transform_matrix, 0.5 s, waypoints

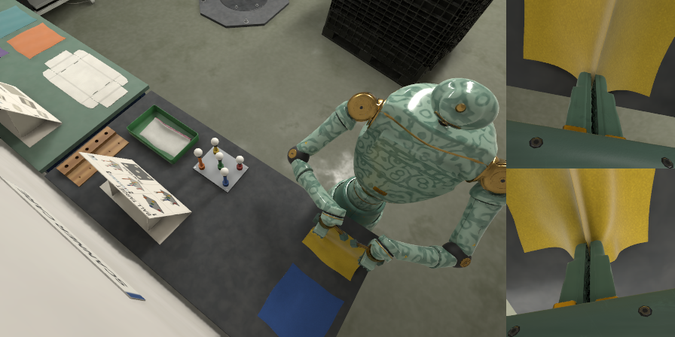R 410 -122 66, -1 0 -100, 100 -1 -1, 2. L 415 81 66, 1 -1 -100, -100 2 -1, 2. Base. Camera 870 -198 1227, -41 -25 -88, -58 81 4
right matrix: 0.010 1.000 -0.005 0.410 1.000 -0.010 0.001 -0.122 0.001 -0.005 -1.000 0.066; gripper: 0.002
left matrix: -0.018 -1.000 0.012 0.415 -1.000 0.018 -0.005 0.081 0.005 -0.012 -1.000 0.066; gripper: 0.002
base: 0.000 0.000 0.000

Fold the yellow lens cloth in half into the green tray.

right matrix: 0.010 1.000 -0.010 0.415 1.000 -0.010 -0.002 -0.124 -0.002 -0.010 -1.000 0.133; gripper: 0.000
left matrix: -0.015 -1.000 0.007 0.420 -1.000 0.015 0.000 0.081 0.000 -0.007 -1.000 0.133; gripper: 0.000
